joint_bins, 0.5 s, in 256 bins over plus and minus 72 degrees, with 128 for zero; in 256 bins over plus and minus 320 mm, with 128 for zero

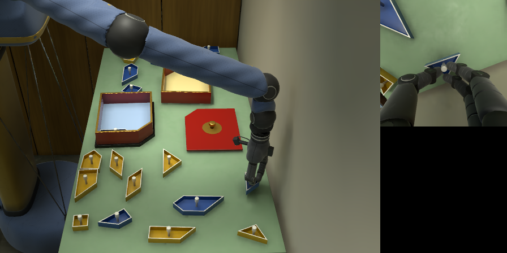R joints 80 39 -111 45 -65 13 39, 924 -587 865, 0 0 -100, 47 88 0, 3, tips 0 -14 176, 15 15 178, -15 9 177. Torso joints 882. Base. Camera 634 -1665 1955, 5 78 -62, 100 -5 2

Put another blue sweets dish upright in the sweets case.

137 132 126 137 123 128 131 0 128 128 128 128 128 128 128 128 128 128 128 128 128
